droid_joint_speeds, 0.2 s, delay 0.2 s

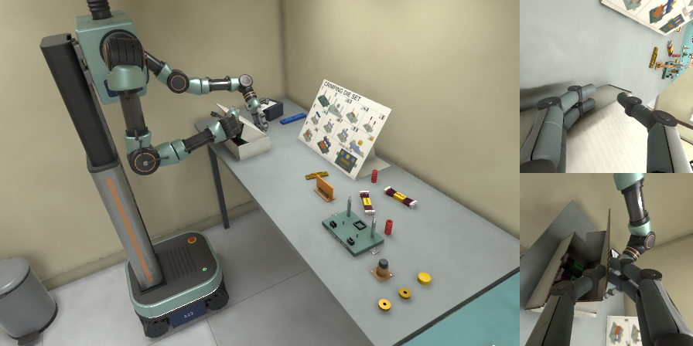R joints -13 8 112 76 -69 -47, 432 -63 205, 36 88 -29, 51 8 86, 0, tips 0 -8 145, 12 9 147, -12 6 146. L joints 35 -9 46 37 -77 87, 597 -9 84, 5 -69 -72, -3 -72 69, 30, tips 0 24 145, 12 -23 146, -12 -23 147. Torso joints 820. Base. Camera 18 -1342 815, 31 77 -56, 90 -42 -9

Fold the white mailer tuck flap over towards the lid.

[-0.11, -0.10, -0.16, 0.17, 0.31, -1.40, 1.00, 0.000, 0.000, 0.000, 0.000, -0.007, -0.004, 0.000, 0.007, 0.003, 0.01, 0.00, -0.02, 0.00, 0.00, 0.00, 0.76, 0.000, 0.000, 0.000, 0.000, 0.000, 0.000, 0.000, 0.000, 0.000, 0.000, 0.000, 0.000, 0.00]
